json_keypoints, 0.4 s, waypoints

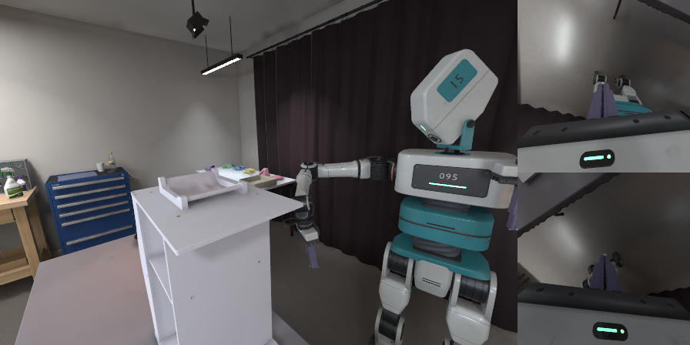R 431 -359 152, -11 17 -98, -67 -74 -5, 2. L 275 151 413, -3 -3 -100, 30 -95 2, 2. Base. Camera 1133 -5 703, -72 -65 -22, -66 75 -3
{"right": {"points": [444.7, -379.3, 269.3, 438.7, -350.6, 152.4, 423.6, -367.1, 151.3]}, "left": {"points": [278.7, 154.8, 532.5, 278.1, 140.6, 412.8, 271.4, 162.0, 412.4]}, "base": [0.0, 0.0, 0.000]}

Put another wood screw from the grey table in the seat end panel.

{"right": {"points": [446.5, -377.4, 269.5, 439.3, -349.9, 152.5, 425.9, -364.7, 151.5]}, "left": {"points": [278.9, 156.4, 532.6, 277.9, 143.2, 412.9, 271.9, 162.3, 412.5]}, "base": [-7.9, 0.0, -0.036]}
